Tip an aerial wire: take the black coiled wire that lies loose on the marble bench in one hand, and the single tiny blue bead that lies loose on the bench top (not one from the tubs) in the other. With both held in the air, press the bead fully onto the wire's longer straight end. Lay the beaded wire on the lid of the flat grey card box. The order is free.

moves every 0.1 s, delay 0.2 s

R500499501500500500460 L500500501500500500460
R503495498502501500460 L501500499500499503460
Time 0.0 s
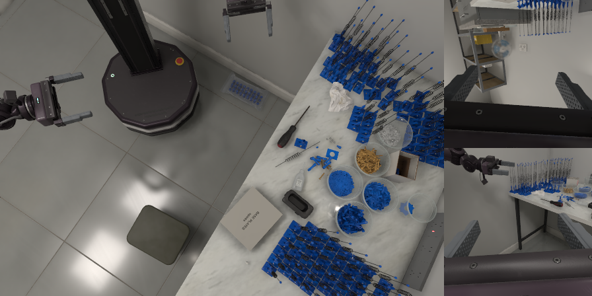C577 R409696331594510532532498405110e298637355 L522696376510513401598484507110e459651485

R509488494505502500460 L502502495500498507460
R515481491509503501500 L504504491501496512500
R519476487512504501500 L505505489501494516500
R521473486513505500460 L505505488501494517460
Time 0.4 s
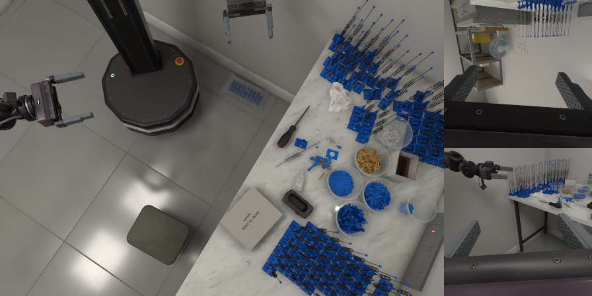C577 R412692329595509530530503405103e298637355 L522696374511514402599492510103e459653484

R521472486513505500460 L505506488501494517460
R521472485513505500461 L504506488501494518460
R522471485513504500500 L504505487501494518469
R522472486513504500500 L504505487502494517500
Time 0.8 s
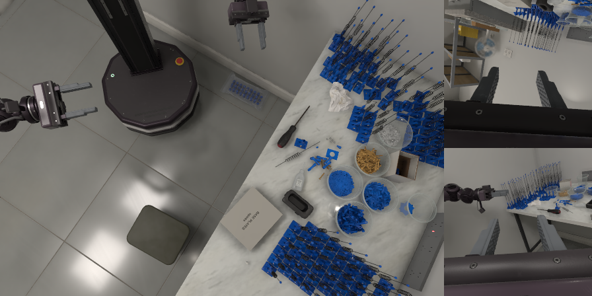C577 R421680322597504525523523405046e300639354 L525699368515519403596518519046e458658480

R521472485513504500500 L504505487502494517500
R521472485514504499500 L503504487501494518500e499513486
R521472485514504499500 L503504487501494518500
R520472486513504499500 L503504486501493517500
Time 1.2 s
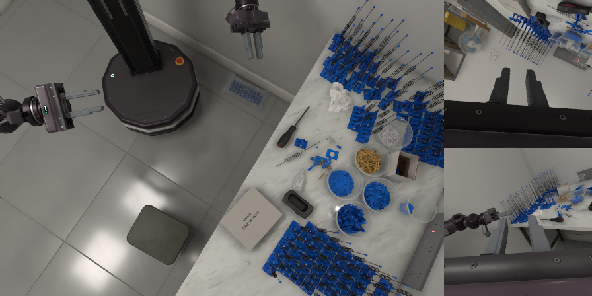C577 R433666314598499519517545412029e305643351 L527702361518526405584546529022e458664474

R520471486513504499500 L503504486501493517500
R521472486513504499500 L503504486501493517500
R521472485513503498500 L502503486501493517500
R521472485514503498500 L502503486501493517500
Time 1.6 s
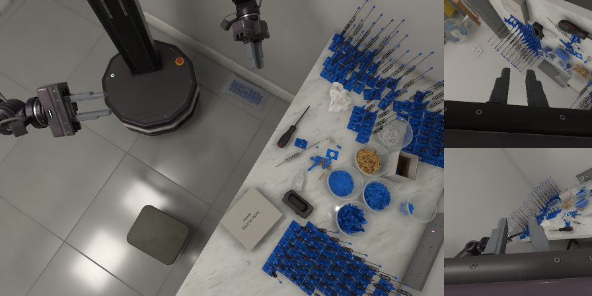C577 R441655308599495513513560421029e310645348 L528704355520532407568564536022e458668469

R521472485514503498500 L502502485502493517500
R520472486513503498500 L501502485502493517500
R520472486513503498500 L501502485501493517500e502510481
R520472486514503498500 L501501486501492517500
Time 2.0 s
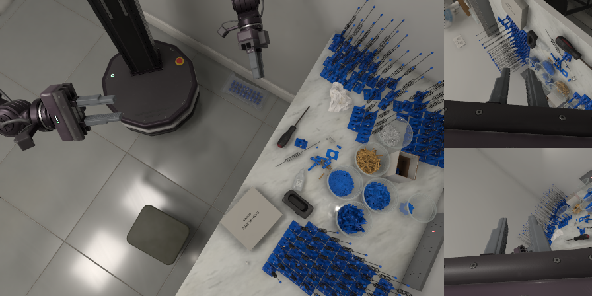C577 R451643301599490507512576436029e318648344 L530705348521539410544578544022e460672463

R520472485514502497500 L501501485502492516500
R520472486513502497500 L501501485502492516500
R520472486513502497500 L501500485502492516500
R520472486513502496500 L500500485502491516500
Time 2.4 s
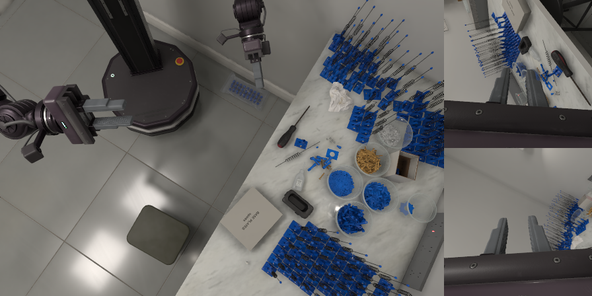C577 R460631295599486502513587453029e328649340 L531706341520546413516586549022e462676455

R520472486514502496500 L500499485502490516500
R520471485514502497500 L500499485502490516500
R519471485513502497500 L500499486502491516500
R519472486513502496500 L500498485502490515500e504506473
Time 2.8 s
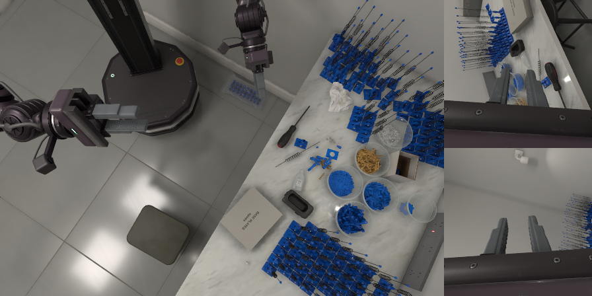C577 R471617287598481495517595475029e343647335 L532707333520554418483584551022e464680444

R519472486513502495500 L501497485503489515500e502505472
R519472486513501495500 L500497485503489515500e503504472
R519471486513501495500 L500496486503489514500
R517475488512501496500 L500496486503489514500
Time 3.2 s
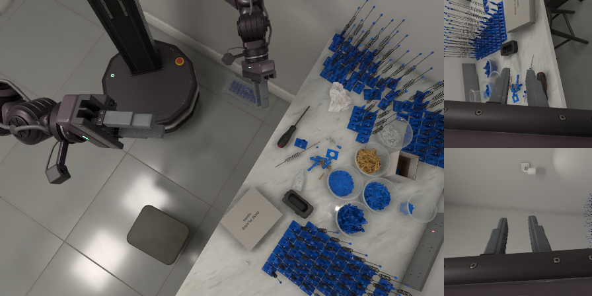C577 R480606281597477489522597492029e352645333 L532706327519561423459576550022e465681436

R513479490510501497500 L500495486503488514500
R507487494506501498500 L500494486503488513500
R501494499 L500494486503487513500
R498498501500500499500 L501493487503486512500
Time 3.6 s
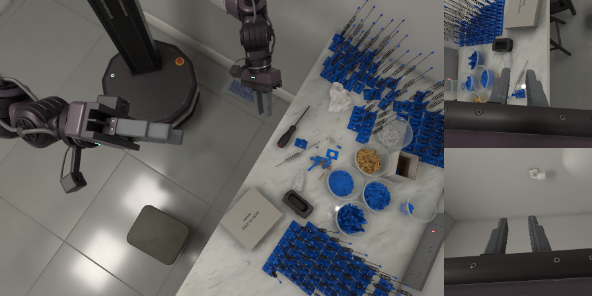C577 R488596275595475484527596509029e364639331 L533705319518569430432561542022e467682421

L501493487503486511500
R498499501 L501495491503490508500
L500496497501496504500
hold
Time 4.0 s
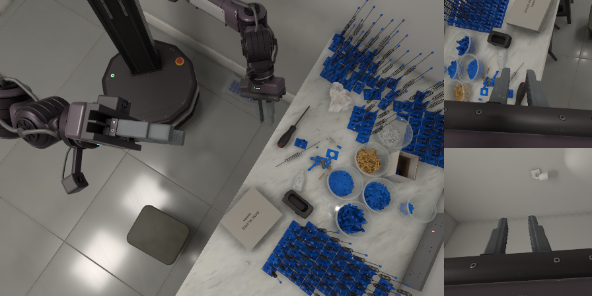C577 R488596275595474484528596509029e365639331 L534703314519574436417548530022e467681413

hold
hold
L499499501
hold
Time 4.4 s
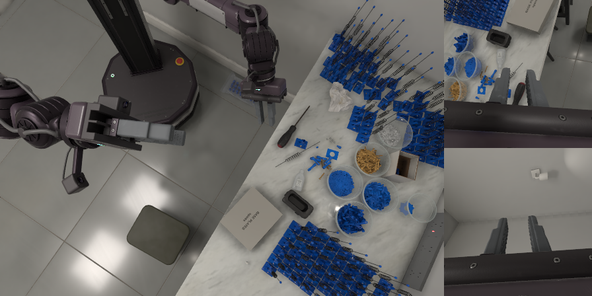C577 R488596275595474484528596509029e365639331 L534702313519575436416546529022e466681411

R496499501 L499498501
R496498502 L498498502
hold
hold
hold
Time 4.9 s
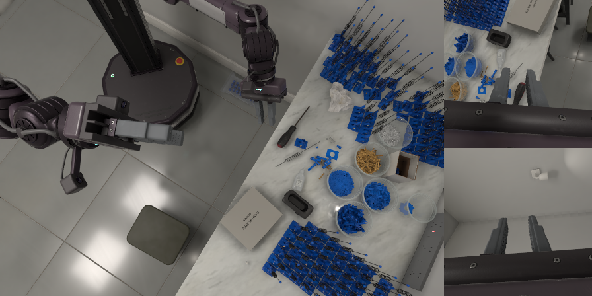C577 R488596275595474484528596509029e364640331 L534702313519575436416546529022e466681411

L501496495502494504500
L502493489503487509500
L502491488503485510500
L502490489503484510500
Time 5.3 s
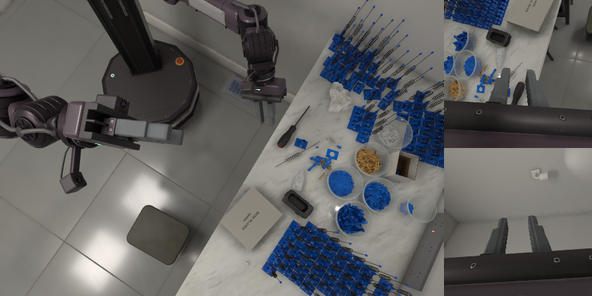C577 R487596275595474484528596509029e364640331 L534702313519576438414543526022e467681410

L502490490503484509500
L503489490503484508500
R498499502 L504489491503483508500
L504489491503483507500
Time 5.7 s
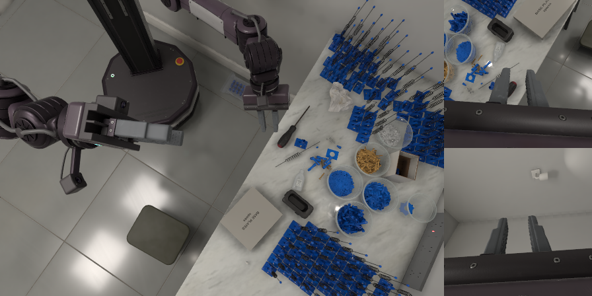C577 R487596275595474484528596509029e364640331 L536698306521582448404526503022e472678402

L503488491503483507500
L503487492502483506500
L504487493502483505500
L504487494502482505500
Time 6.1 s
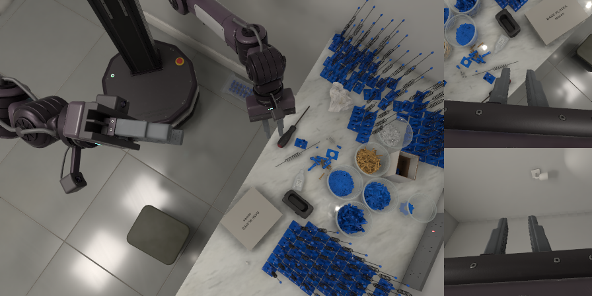C577 R487596275595474484528596509029e364640331 L538693302524587457404515477022e479675397

L504487494502482504500
L504487494501482504500
L504486494501482504500
L504485495501482503500
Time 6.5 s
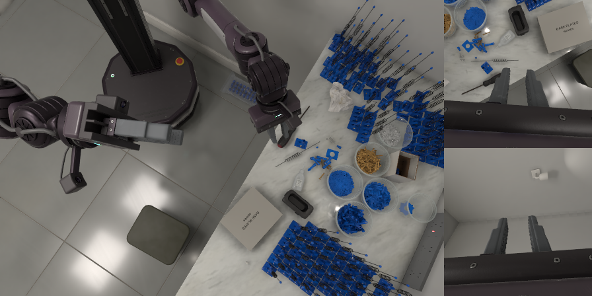C577 R487596275595474484528596509029e364640331 L541688299528590466411510455022e485671393

L505485496501482502500
L505485497501482502500
L504484497501481501500
L504484497500481501500
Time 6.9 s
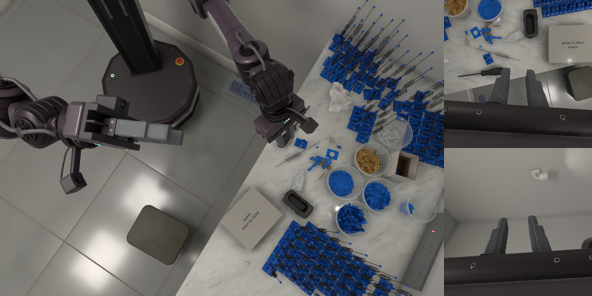C577 R487596275595474484528596509029e364640331 L543683296531592476427507432022e492665388

L504485497500482501500
L504485498500482500500
L504484499500482500500
L504484499500481500500
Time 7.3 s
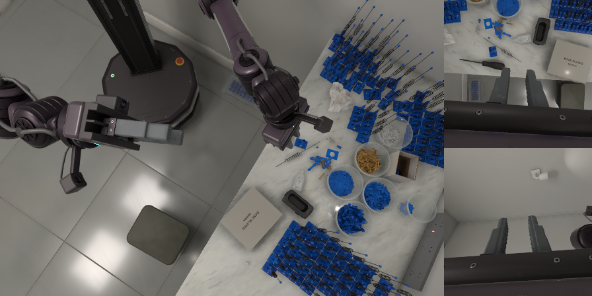C577 R487596275595474484528596509029e364640331 L546676295535593486450506414022e498657382

L504483499499481499500
L504483500499482499500
L503484500499482499500
L503484500499482498500
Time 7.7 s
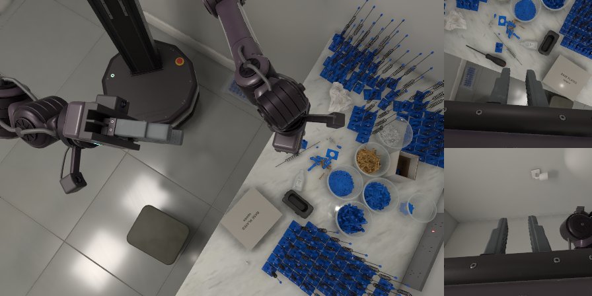C577 R487596275595474484528596509029e364640331 L549669293538592498480506402022e502647376

L503483501499482498500
L503483502499482498500
L502483502499481497500
L502483502499482497500
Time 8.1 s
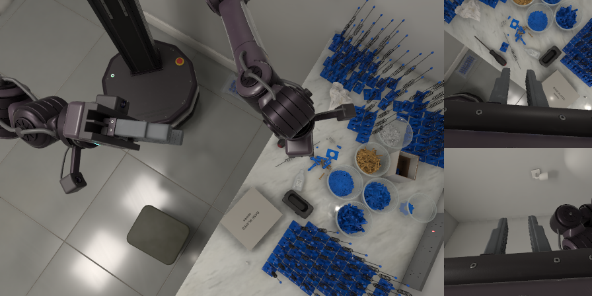C577 R487596275595474484528596509029e364640331 L551663293539592507505505400022e503640372

L502483502498482497500
L502484503498482497500
L501486503499485497500
L500489503499489498500
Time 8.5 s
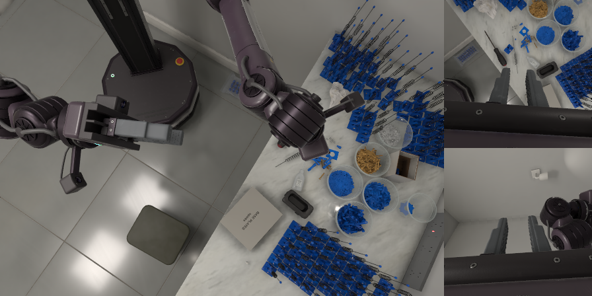C577 R487596275595474484528596509029e364640331 L553655293540590518537502407022e503628365

L499493502499494499500
hold
hold
L498499503
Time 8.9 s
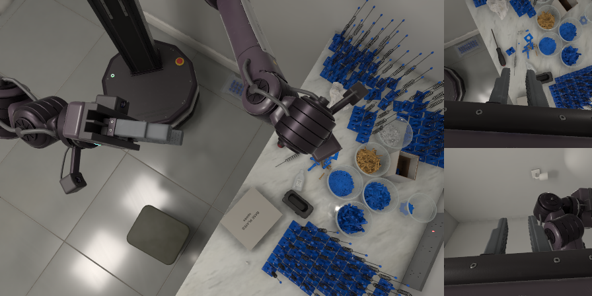C577 R487596275595474484528596509029e364640331 L553652293539589522550500413022e502624363

hold
hold
R498499502
hold
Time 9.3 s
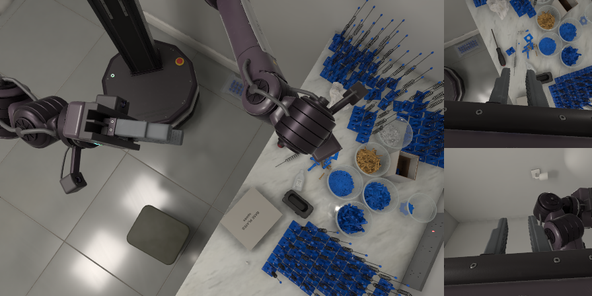C577 R487596275595474484528596509029e364640331 L553652293539589522550500413022e502624363

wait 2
R498501502 L498500503
R498504502e502502499 L498504502e495499495
R498508501e503506499 L498508502e495504495
R499511501e503510499 L498511502e495508496
R499514501e503513499 L498514503e496511496
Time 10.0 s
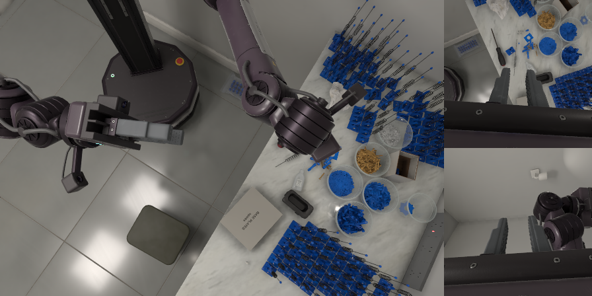C577 R487598275595474484528596509029e364641331 L553654294539589522550500413022e502625363

R498518501e502516499 L498517503e496514496
R498521502e502519500 L498520503e496516497
R498522502e502519500 L498522502e496517497
R498520502e502518500 L498520502e496516496
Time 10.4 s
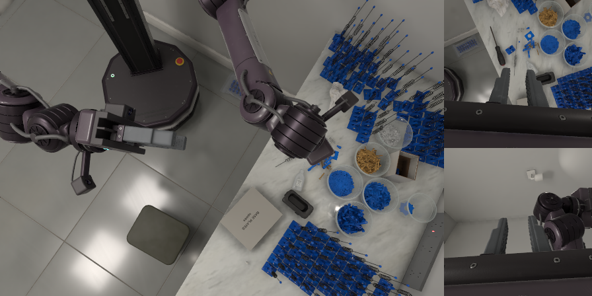C577 R487606275595474484528596509029e364648331 L553661294539589522550500413022e501631363

R498519501e503517499 L498518503e496515496
R498518501e503517499 L498517503e496515496
R498519501e503518499 L499519503e496516496
R498519502e503518499 L498520502e496517496
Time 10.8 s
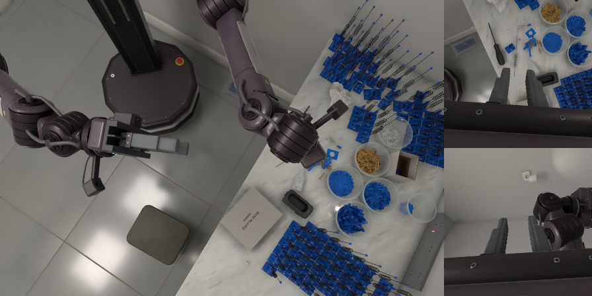C577 R487616275595474484528596509029e364659331 L553672294539589522550500413022e501643363

R499518502e503517499 L498518502e496516496
R498518501e503517499 L498518503e496516496
R498520501e502518499 L498519503e496516497
R498519501e502518499 L498519502e496516497
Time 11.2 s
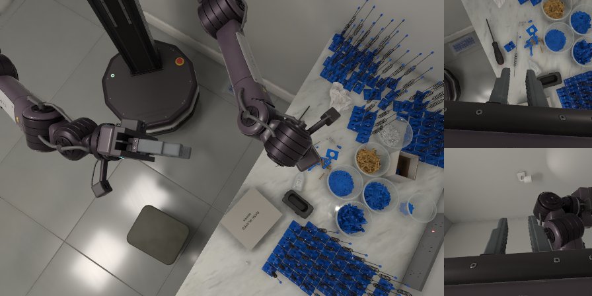C577 R488624275595474484528596509029e364666331 L553680293539589522550500413022e501650363

R498518501e503518499 L498518502e496516496
R499519501e503518499 L498519502e496516496
R499519502e502518499 L499518503e496516497
R498520502e502519500 L499519503e496517497
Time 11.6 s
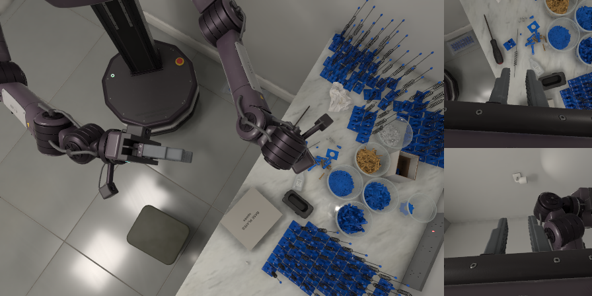C577 R487634275595474484528596509029e364677331 L553690293539589522550500413022e501661363

R498520501e502519500 L498519502e496517497
R498519501e503518499 L498518502e496516497
R498519501e502518499 L498519502e496516497
R499519501e502518499 L498519503e496516497
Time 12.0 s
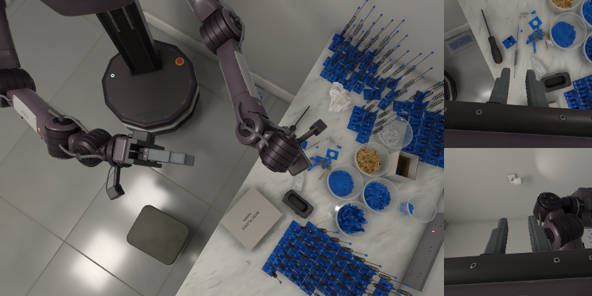C577 R487643275595474484528596509029e364684331 L553698293539589522550500413022e501668363

R499519501e503519499 L498520503e496517497
R498520502e502519500 L499519502e497517497
R498518501e502517499 L499517502e497515497
R498517501e502517499 L498517502e496515497
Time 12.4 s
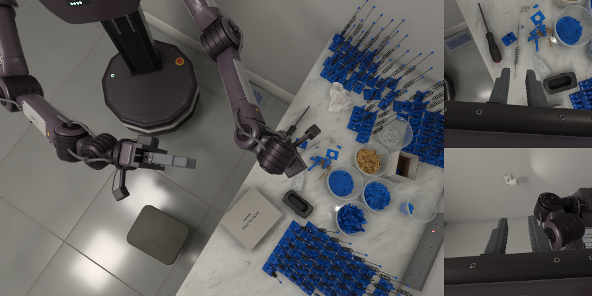C577 R487653275595474484528596509029e364696331 L553709294539589522550500413022e501679363

R499518502e503518499 L498518502e496516497
R499519501e502519500 L498519502e497517497
R499518501e502518499 L498518502e497516497
R498519501e502518499 L499518502e497516497
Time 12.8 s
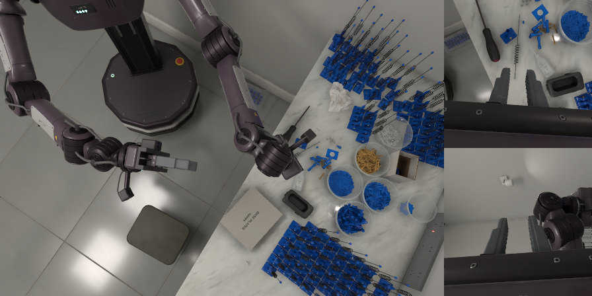C577 R487660275595474484528596509029e364702331 L553716294539589522550500413022e501686363

R498519501e502519500 L499518502e497516497
R498519501e502518500 L498518503e497516497
R499517501e502517499 L498517502e497515497
R498518501e502518499 L499518502e497516497
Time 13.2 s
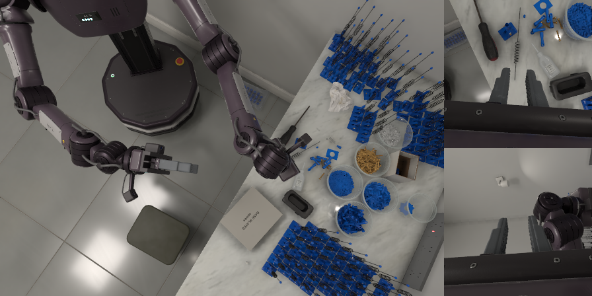C577 R487670275595474484528596509029e364713331 L553726294539589522550500413022e501697363

R498519501e502519499 L499519502e497517497
R499517501e502518499 L498517502e497516497
R499513501e503516498 L498513502e497514497
R499510502e502512499 L499509502e497510497
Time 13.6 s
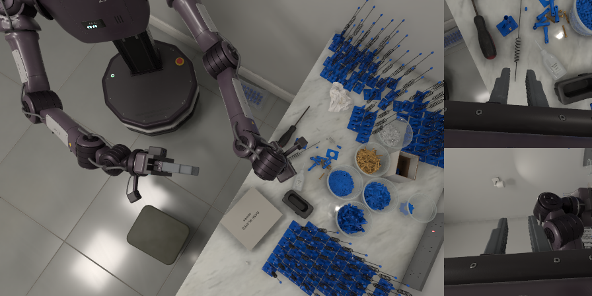C577 R487678275595474484528596509029e364720331 L553734294539589522550500413022e501703363

R498506502e502507499 L499505502e497505497
R498502501
L498500502
hold
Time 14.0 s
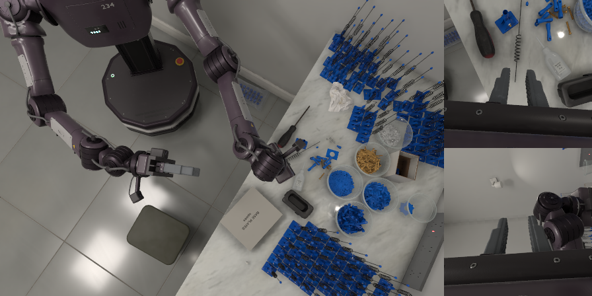C577 R487682275595474484528596509029e364726331 L553738294539589522550500413022e501709363

hold
hold
L507504507
L516510513
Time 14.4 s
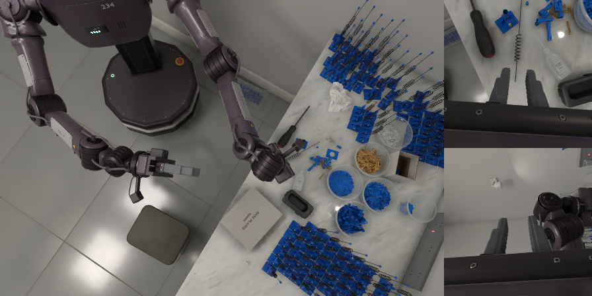C577 R487682275595474484528596509029e364726331 L553738294539589522550500413022e501709363

L525515517
L528519518
L525523517501500499500
L519525514
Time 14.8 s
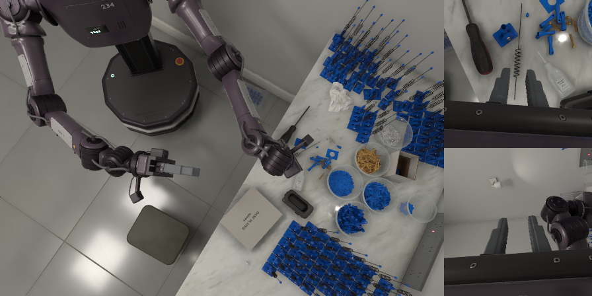C577 R488682275595474484528596509029e364726331 L562743299539589522550500413022e504712366

L511523509
L504518505
L501512503
L500506502
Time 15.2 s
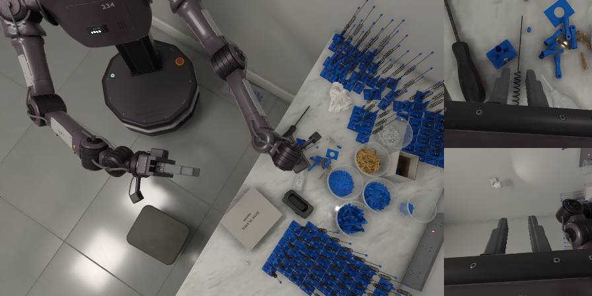C577 R487682275595474484528596509029e364726331 L570755304539589523550501413022e506717369

L499503502
hold
hold
L498499502500500500478
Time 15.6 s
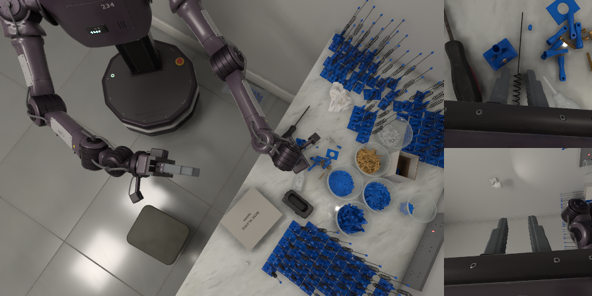C577 R487682275595474484528596509029e364726331 L570757304540589523550500413022e506718369

hold
hold
hold
hold
hold
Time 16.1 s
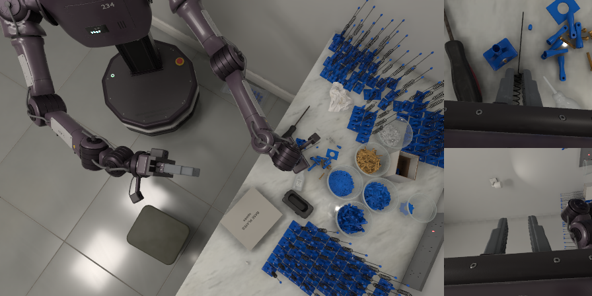C577 R487682275595474484528596509029e364726331 L570757304539589523550500413010e506718369

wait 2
L497491501
L495480500
L491465497498501500500
L485455494497503500500
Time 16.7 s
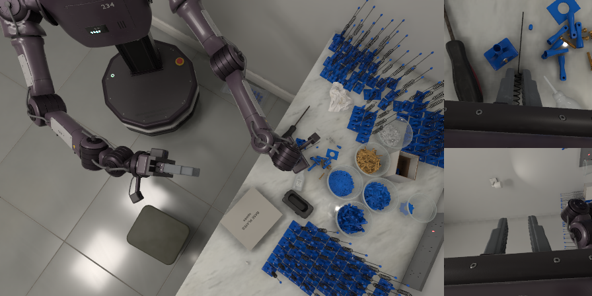C577 R487682275595474484528596509029e364726331 L570756304540589523550500413010e506718369

L479457490494507501500
L474464487490511502500
L473470487488513502500
L473471486488513501500
